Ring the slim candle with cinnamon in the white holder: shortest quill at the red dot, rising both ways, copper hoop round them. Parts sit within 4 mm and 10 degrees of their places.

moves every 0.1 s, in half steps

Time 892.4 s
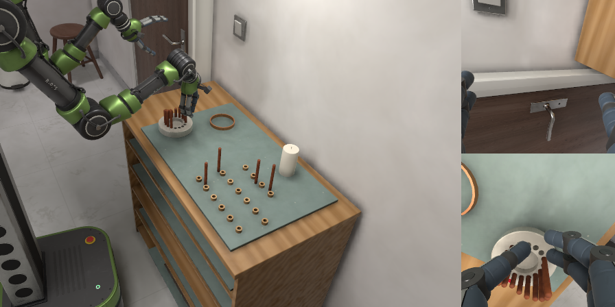C539 R478706561499600499462498407015t500484646i512515647m488515647e407671493 L438666638577538551469593479126t500575645i512426647m488426647e344681575

R532498362
R532498362
R534500362
R534500362
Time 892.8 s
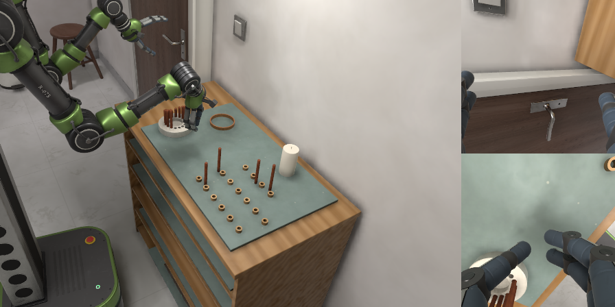C539 R483706539500600500462500407015t500484646i512515647m488515647e405675483 L438666638577538552469593479126t500575645i512426647m488426647e344681575

R534500362
R532498362
R532498362
R530500365
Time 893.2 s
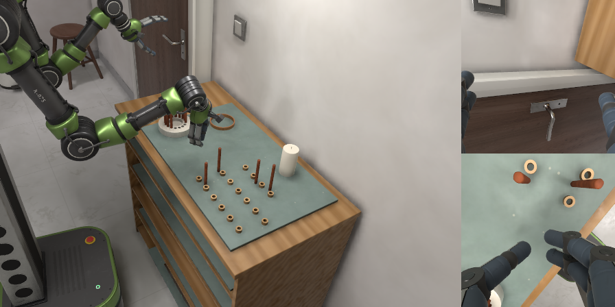C539 R489706517500600500462500407015t500484646i512515647m488515647e404676476 L438666638577538552469593479126t500575645i512426647m488426647e344681575

R528506375500500500500
R526512392
R518514421
R510514450
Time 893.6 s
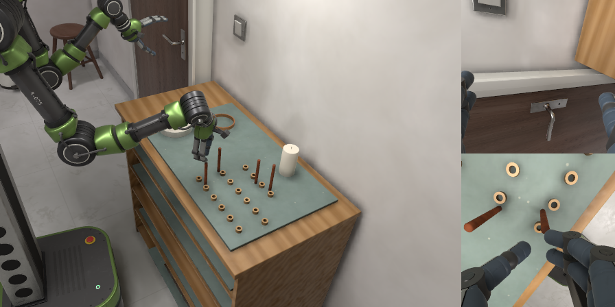C539 R493708502500600500462500407015t500484646i512515647m488515647e405677470 L438666638577538552469593479126t500575645i512426647m488426647e344681575

hold
hold
hold
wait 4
R499498502
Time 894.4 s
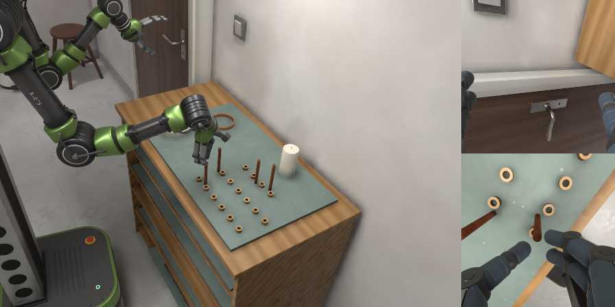C539 R494709499500600500462500407015t500484646i512515647m488515647e405677470 L438666638577538552469593479126t500575645i512426647m488426647e344681575

hold
hold
hold
hold
R496510498
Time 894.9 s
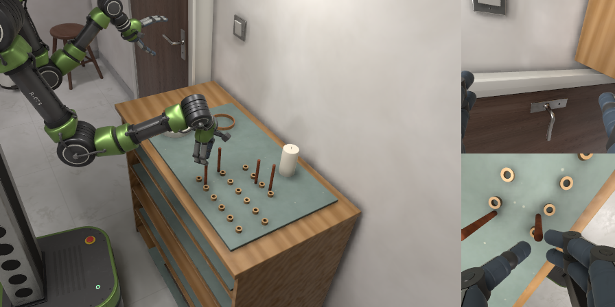C539 R494709499500600500462500407015t500484646i512515647m488515647e405677470 L438666638577538552469593479126t500575645i512426647m488426647e344681575

R496522498t500502500i500499500m500498500
R496526498t500503499i500498499m500497499
R498522499t500501500i500499500m500498500
Rt500501500i500499500
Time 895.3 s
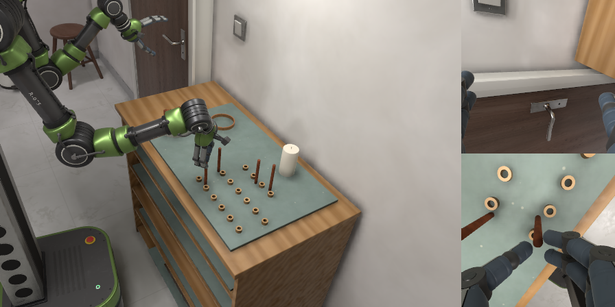C539 R494713499500600500462500407011t500485645i512514646m488513647e404677470 L438666638577538552469593479126t500575645i512426647m488426647e344681575

R498506499
hold
Rt500504500i500496500m500495500
Rt500505500i500495500m500494500
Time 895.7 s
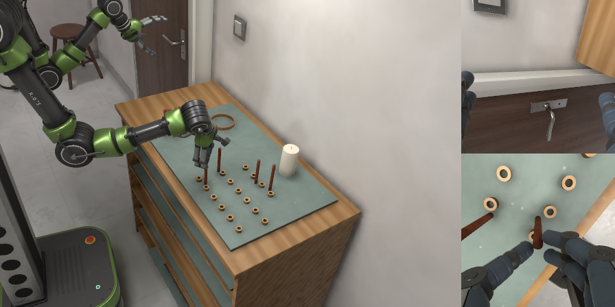C539 R494713499500600500462500407007t500487646i512512647m488511647e404677470 L438666638577538552469593479126t500575645i512426647m488426647e344681575

Rt500505500i500495500m500494500
Rt500501500i500499500m500494500
Rt500502499i500498499m500499499
Rm500500499
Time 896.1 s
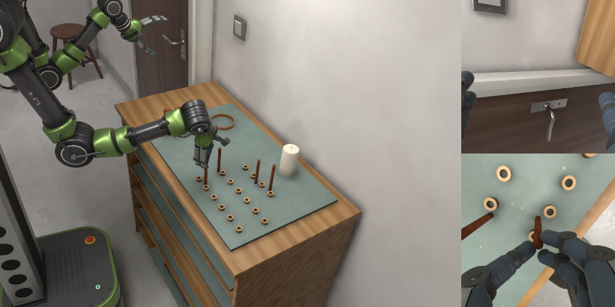C539 R494713499500600500462500407003t500489646i512511647m488506647e404677470 L438666638577538552469593479126t500575645i512426647m488426647e344681575

Rt500504499i500496499m500499499
R497492501
R497482503500498500500
R494462515498494499500
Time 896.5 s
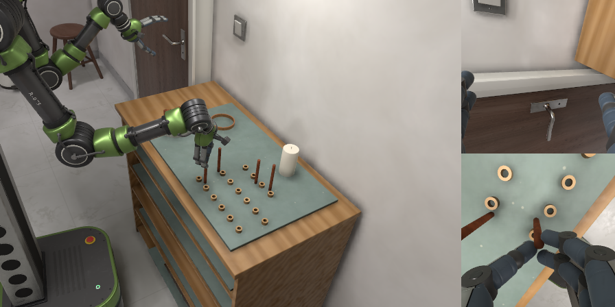C539 R493712500500600500463500407001t500490646i512512648m488505646e404677470 L438666638577538552469593479126t500575645i512426647m488426647e344681575

R489446532498488499500
R478444562498478499500
R469452591498468499500
R461468614498460499500
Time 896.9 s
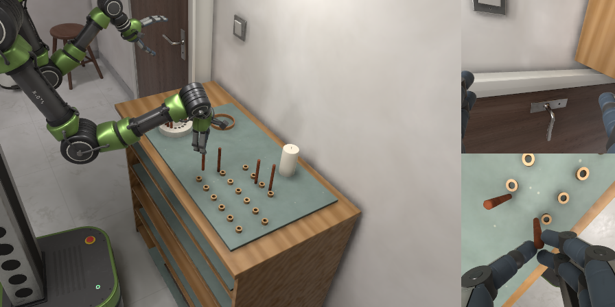C539 R490704510501600499475499403001t500490646i512512648m488505646e406676472 L438666638577538552469593479126t500575645i512426647m488426647e344681575

R458482626496456498500
R456492631496454498500
R455496633498452499500
R453498632498452499500
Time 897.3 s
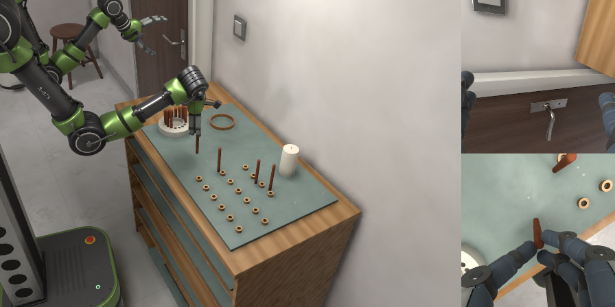C539 R484703528502600497496497400001t500490646i512512648m488505646e408675479 L438666638577538552469593479126t500575645i512426647m488426647e344681575

R455498633498452499500
R455498633498454499500
R455498633500454500500
R453498632501452498500
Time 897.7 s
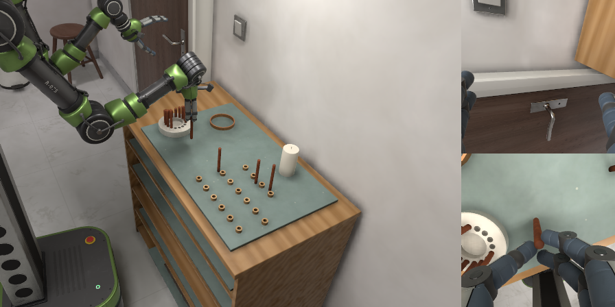C539 R477703552503600496526495403001t500490646i512512648m488505646e411671489 L438666638577538552469593479126t500575645i512426647m488426647e344681575

R454500630501452498500
R458506621501456498500
R463512608500462500500
R471512579502472501500
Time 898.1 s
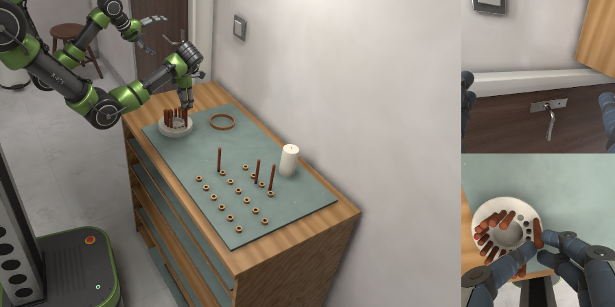C539 R470704571505600496548495412001t500490646i512512648m488505646e413666500 L438666638577538552469593479126t500575645i512426647m488426647e344681575

R481508551502482501500
hold
hold
hold
hold
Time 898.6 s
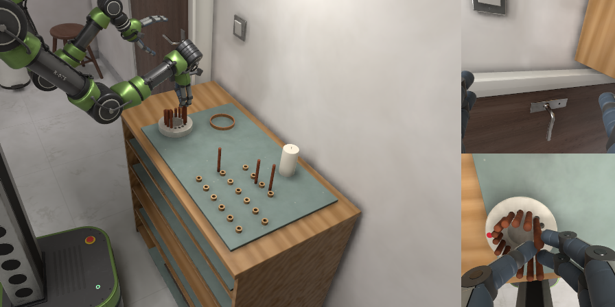C539 R469705576505600497553495415001t500490646i512512648m488505646e414664504 L438666638577538552469593479126t500575645i512426647m488426647e344681575

hold
hold
hold
R500500496
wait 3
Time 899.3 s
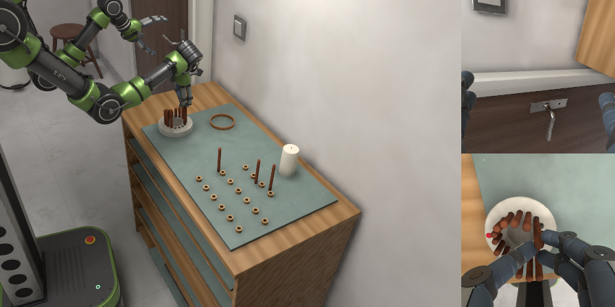C539 R469705576505600497553495415001t500490646i512512648m488505646e414664503 L438666638577538552469593479126t500575645i512426647m488426647e344681575

hold
R498500499
R498504499499500497500
R498506499
R497510497
R497510497
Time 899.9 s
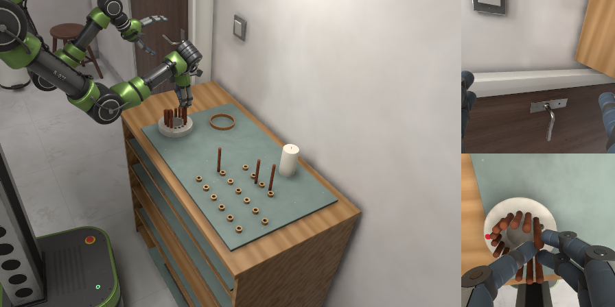C539 R469706576505600497553494415001t500490646i512512648m488505646e414664503 L438666638577538552469593479126t500575645i512426647m488426647e344681575

R499512497
hold
hold
hold
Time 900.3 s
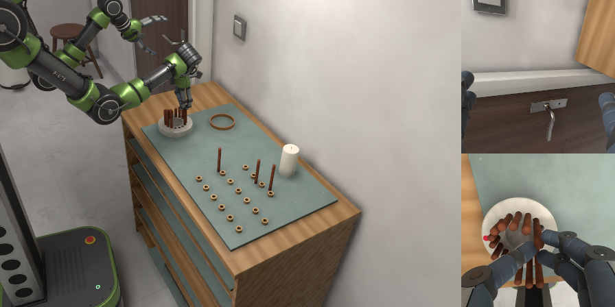C539 R469708576506600497553494415001t500490646i512512648m488505646e414664503 L438666638577538552469593479126t500575645i512426647m488426647e344681575

hold
R499504497
R499510497t500501500
Ri500499500
Rt500499500i500501500m500501500
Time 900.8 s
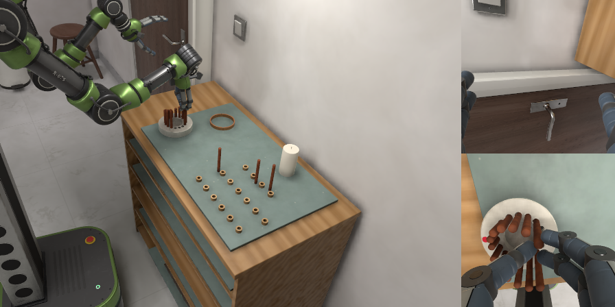C539 R469709576506600497553494415002t500490646i512512648m488505646e414664503 L438666638577538552469593479126t500575645i512426647m488426647e344681575

Rt500498500i500502500m500503500
R498500499t500496500i500504500m500504500
Rt500495500i500505500m500505500
Rt500495499i500503499m500507500
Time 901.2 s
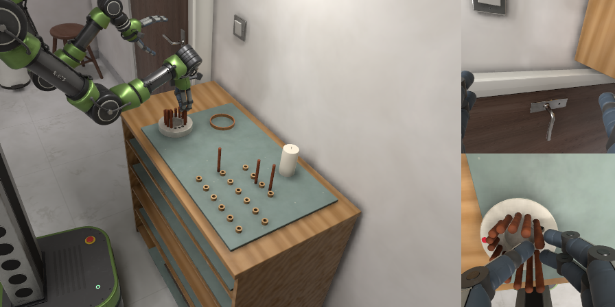C539 R469710576506600497553494415009t500486646i512515648m488509646e414664503 L438666638577538552469593479126t500575645i512426647m488426647e344681575

Rt500497499i500500499
hold
Rm500502501
hold
hold
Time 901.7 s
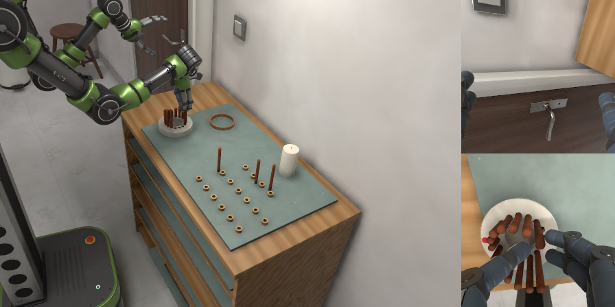C539 R469710576506600497553494415015t500483645i512516647m488515647e414664503 L438666638577538552469593479126t500575645i512426647m488426647e344681575

R499488497
R500478494
R512466481502504501500
R528462464501508503500
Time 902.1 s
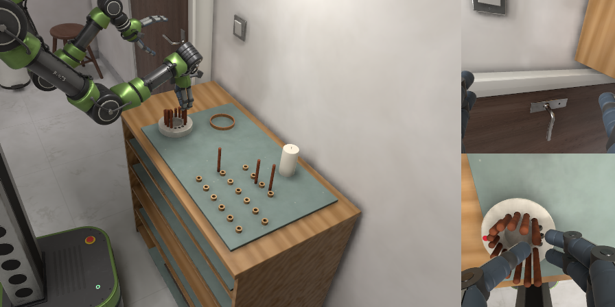C539 R470706575505600497552495415015t500483645i512516647m488515647e414664503 L438666638577538552469593479126t500575645i512426647m488426647e344681575

R554470438501516503500
R575482414501522503500
R593492398503526503500
R599496387503528503500
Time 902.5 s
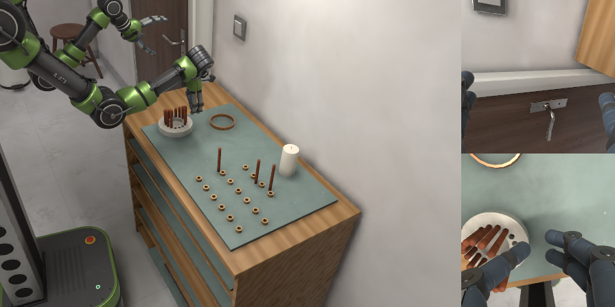C539 R482703562503600498541497409015t500483645i512516647m488515647e418664498 L438666638577538552469593479126t500575645i512426647m488426647e344681575

R602498385501530503500
R602498385502530501500
R602498385502530501500
R602498386502530501500
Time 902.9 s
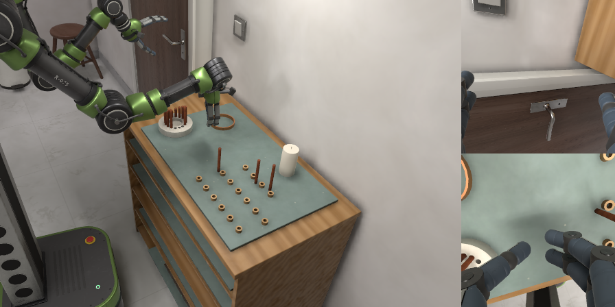C539 R499703544501600499526498403015t500483645i512516647m488515647e425663491 L438666638577538552469593479126t500575645i512426647m488426647e344681575

R602498385502530501500
R602500385502530501500
R602498385502530501500
R602498386502530501500
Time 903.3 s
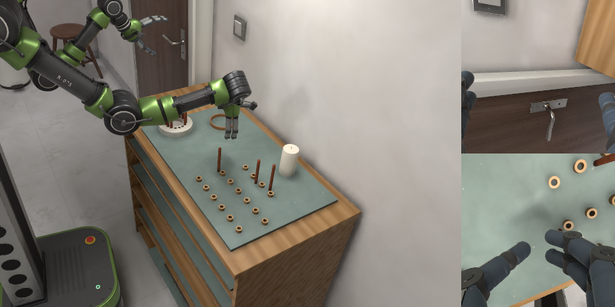C539 R516704526500600500509500400015t500483645i512516647m488515647e434658484 L438666638577538552469593479126t500575645i512426647m488426647e344681575

R602498386502530501500
R599498387500530500500
R591504397500526500500
R576510411499522497500
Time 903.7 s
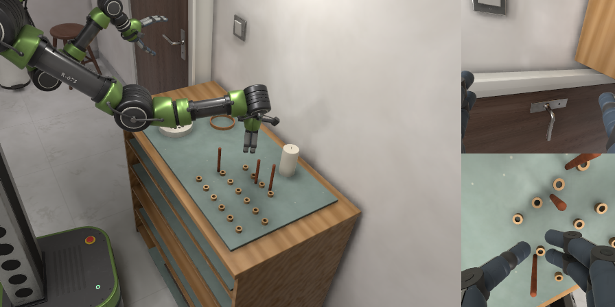C539 R532704509499600500494500400015t500483645i512516647m488515647e444649477 L438666638577538552469593479126t500575645i512426647m488426647e344681575

R552516437499516497500
R529516462
R511512483
hold
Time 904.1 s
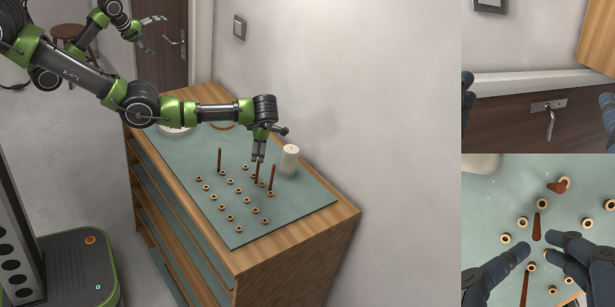C539 R537707503500600500488500401015t500483645i512516647m488515647e449644474 L438666638577538552469593479126t500575645i512426647m488426647e344681575

hold
hold
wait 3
R497496503
hold
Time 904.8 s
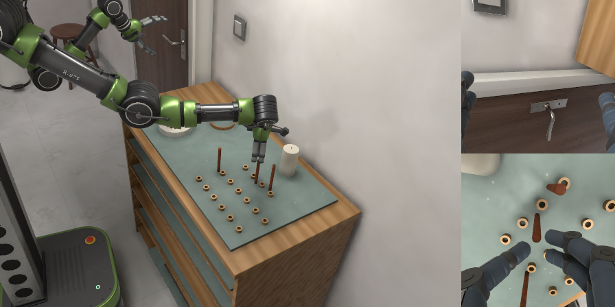C539 R537707503500600500488500401015t500483645i512516647m488515647e449644474 L438666638577538552469593479126t500575645i512426647m488426647e344681575

hold
hold
hold
R496510500500502500500
R496520500i500499500m500499500
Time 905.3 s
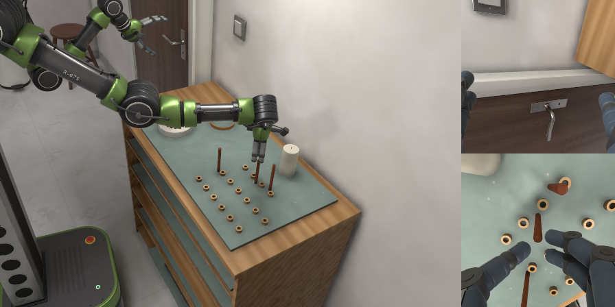C539 R537708503500600500488500401015t500483645i512516647m488515647e449644474 L438666638577538552469593479126t500575645i512426647m488426647e344681575

R495524502t500502499i500498499m500498499
R497520501t500502500i500498500m500499500
Ri500498499m500498499
Rt500501500
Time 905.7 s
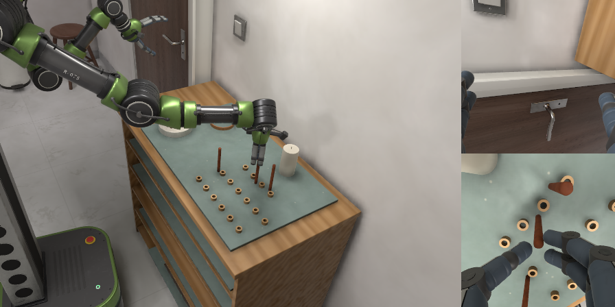C539 R537711503500600500487500401011t500485645i512514646m488513646e450643475 L438666638577538552469593479126t500575645i512426647m488426647e344681575

Rt500499500i500499500m500499500
Rt500504500i500497500m500497500
Ri500496501m500496501
Ri500496500m500496500
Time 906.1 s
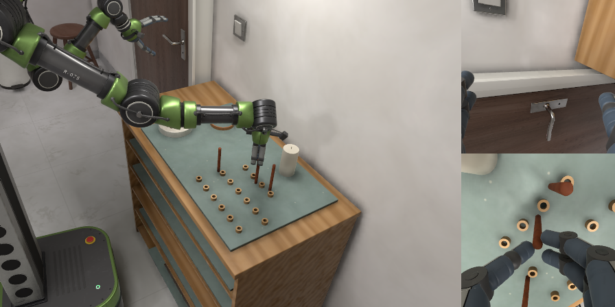C539 R537711503500600500487500401006t500488645i512511647m488510647e450643475 L438666638577538552469593479126t500575645i512426647m488426647e344681575

Rt500504500i500495500m500495500
Rt500501500i500499500m500497500
Rt500502499i500498499m500499499
hold
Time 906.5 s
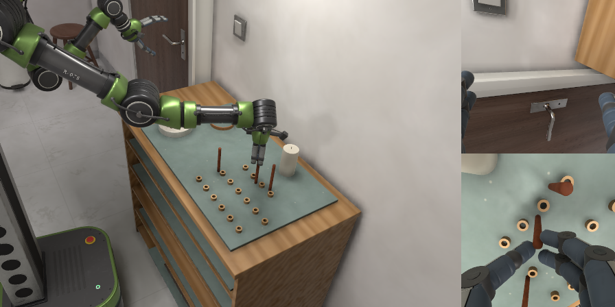C539 R537711503500600500487500401003t500489645i512511647m488507646e450643475 L438666638577538552469593479126t500575645i512426647m488426647e344681575

R495492502
R491482507m500501500
R476462522500496500500
R457444541500494500500
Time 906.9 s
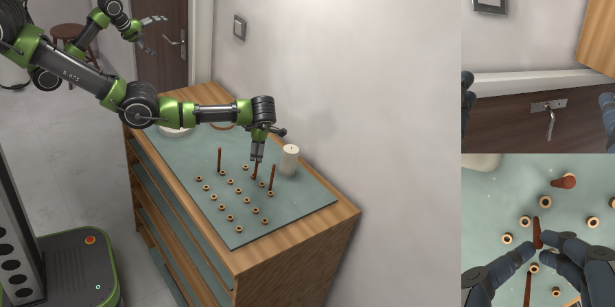C539 R536708505500600500488500401003t500489645i512511647m488507646e448645475 L439666638577538552469593479126t500575645i512426647m488426647e344681575

R432444565498492499500
R414456581498490499500
R402474595498488499500
R397486600498486499500
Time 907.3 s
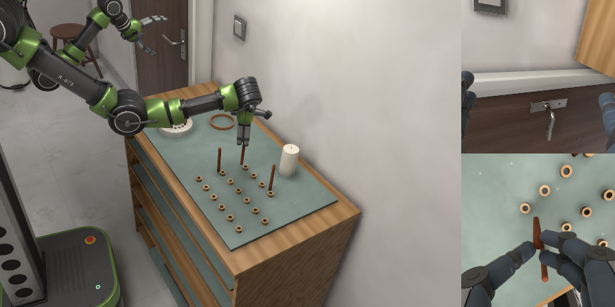C539 R525702516501600499493499400003t500489645i512511647m488507646e439655480 L438666638577538552469593479126t500575645i512426647m488426647e344681575

R395494601498486499500
R395498601498486499500
R395498601498488499500
R395498601498488499500
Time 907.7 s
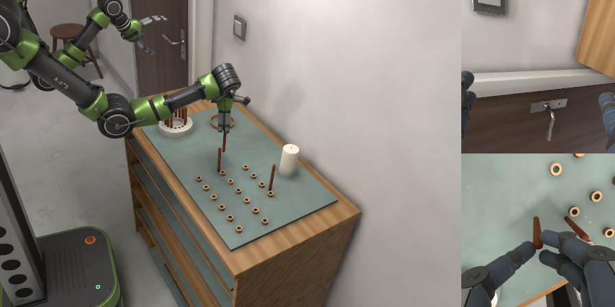C539 R508701532502600498501498400003t500489645i512511647m488507646e428662485 L438666638577538552469593479126t500575645i512426647m488426647e344681575

R395498601498488499500
R395498601498486499500
R394498603498486499500
R397498602498486499500
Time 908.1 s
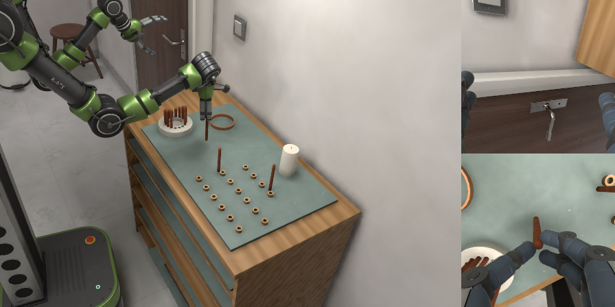C539 R490701551503600496509496400003t500489645i512511647m488507646e419666491 L438666638577538552469593479126t500575645i512426647m488426647e344681575

R397498602498488499500
R397498600500488500500
R402500594500488500500
R413502583502488501500
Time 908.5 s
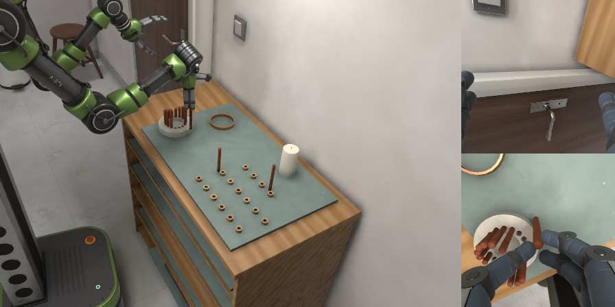C539 R474701567504600496515495401003t500489645i512511647m488507646e412668497 L438666638577538552469593479126t500575645i512426647m488426647e344681575

R436506560
R459508537
R480506518
R491504507500498500500
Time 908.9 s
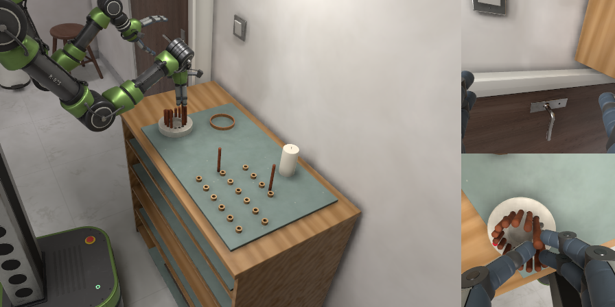C539 R467702573503600496518496402003t500489645i512511647m488507646e409668499 L438666638577538552469593479126t500575645i512426647m488426647e344681575

hold
hold
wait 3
R500498496
hold
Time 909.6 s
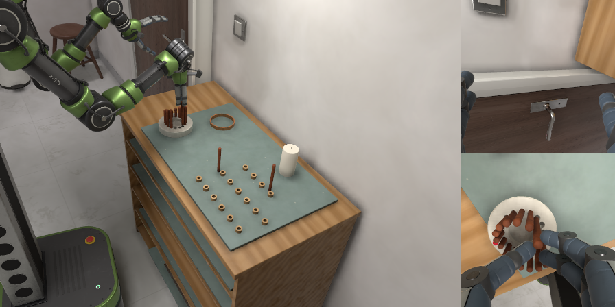C539 R467702574504600496519496402003t500489645i512511647m488507646e409668500 L438666638577538552469593479126t500575645i512426647m488426647e344681575

hold
hold
hold
R498502495
R499506493
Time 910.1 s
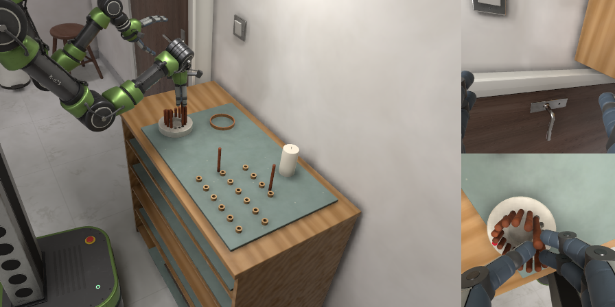C539 R467703573503600496519496402003t500489645i512511647m488507646e409668499 L438666638577538552469593479126t500575645i512426647m488426647e344681575

R499510493
R498512495
R497512497
R499512497
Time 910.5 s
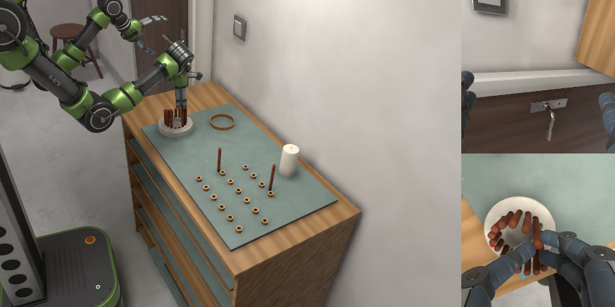C539 R467705573503600496519496402003t500489645i512511647m488507646e409669499 L438666638577538552469593479126t500575645i512426647m488426647e344681575

hold
R499504497
hold
hold
hold
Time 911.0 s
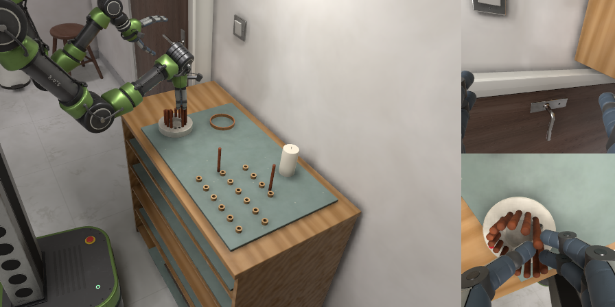C539 R467706573503600496519496402003t500489645i512511647m488507646e408669498 L438666638577538552469593479126t500575645i512426647m488426647e344681575

R498504499
R498510499t500501500
R498510499t500501500i500499500
Rt500499500i500501500m500501500
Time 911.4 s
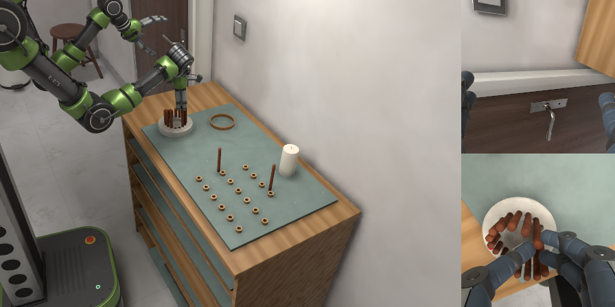C539 R467707573503600496519496402004t500489645i512511647m488507646e408669498 L438666638577538552469593479126t500575645i512426647m488426647e344681575

Rt500498500i500502500m500503500
Rt500496500i500504500m500504500
Rm500504500
Rm500504501
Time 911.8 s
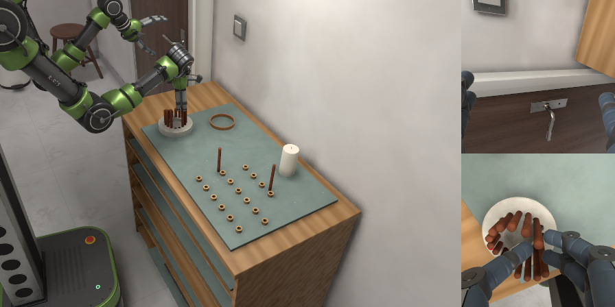C539 R467707573503600496519496402011t500485645i512515647m488511646e408669498 L438666638577538552469593479126t500575645i512426647m488426647e344681575

Rm500504501
Rt500499500
R499490497502500501500i500500499
R500482496
R504474491502502501500
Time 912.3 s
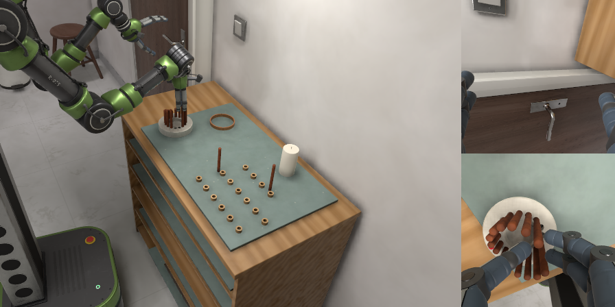C539 R467706573503600497519496402014t500484645i512515647m488514647e408669498 L438666638577538552469593479126t500575645i512426647m488426647e344681575

R511474479502504501500
R528480453501508503500
R547490429503510503500
R563496405503514503500
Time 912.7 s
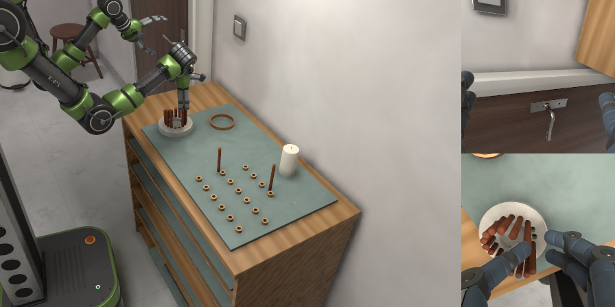C539 R471703567502600497516497401014t500484645i512515646m488514647e410669496 L438666638577538552469593479126t500575645i512426647m488426647e344681575

R575498388504516502500
R580498382504518502500
R581498378502520501500
R581500378502520501500
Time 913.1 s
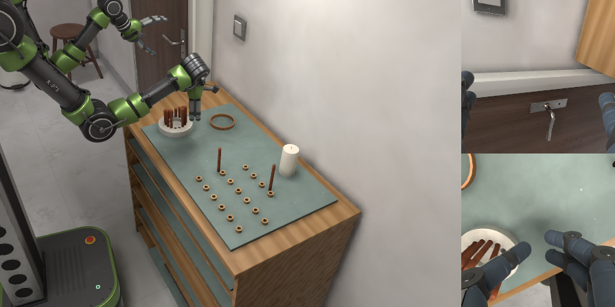C539 R484703550501600499506499400014t500484645i512515646m488514647e413670489 L438666638577538552469593479126t500575645i512426647m488426647e344681575

R581500378502520501500
R581500378502518501500
R581502380500518500500
R576512386500518500500
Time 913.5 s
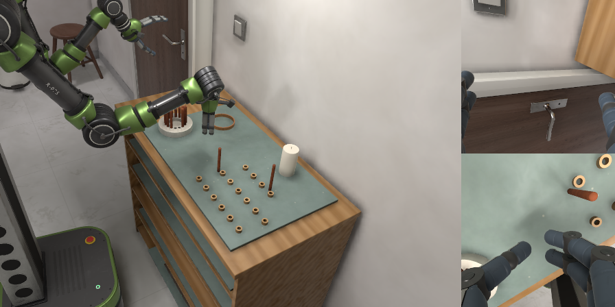C539 R497703531500600501496501400014t500484645i512515646m488514647e418669482 L438666638577538552469593479126t500575645i512426647m488426647e344681575

R567522398500516500500
R549522425500512500500
R532516450
R514506476498504499500
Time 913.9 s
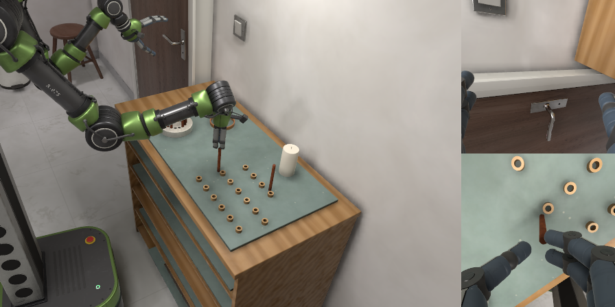C539 R506706518499600501489501401014t500484645i512515646m488514647e422668477 L439666638577538552469593479126t500575645i512426647m488426647e344681575

hold
hold
hold
hold
hold
